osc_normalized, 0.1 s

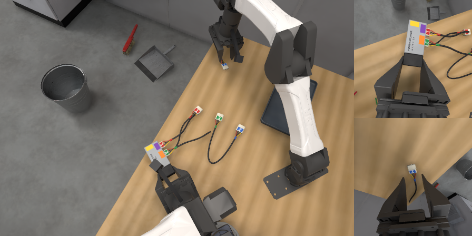R 511 -303 40, 4 1 -100, 15 99 2, 42. L 219 58 64, 61 3 -79, 7 -100 2, 45. Camera 89 84 729, 37 -17 -91, -42 -91 0

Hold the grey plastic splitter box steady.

[0.000, 0.000, 0.000, 0.000, 0.000, 0.000, -0.11, -0.097, -0.005, -0.027, 0.005, -0.020, -0.189, 0.08]
